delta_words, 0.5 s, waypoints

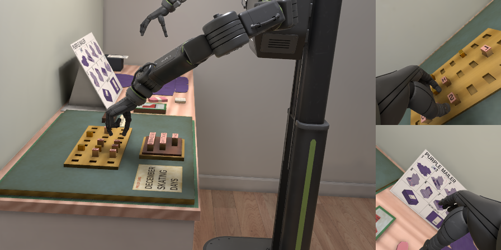R -126 243 2006, 0 100 0, -100 0 0, 81, tips 13 -10 103, 18 89 104, 3 90 105, -11 90 102, -24 88 86. L -185 465 1364, 0 100 0, 100 0 8, 15, tips 13 -20 104, 13 -59 106, 5 -37 62, -9 -34 55, -18 -33 49. Base. Camera 1343, 2 30 95, 100 -6 0

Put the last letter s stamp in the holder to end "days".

R right 0 tipaway 0 L left 2 down 21 away 9 tipaway 0 open 1t500500500i501500500m500500500r500500500l501500499 B500500500
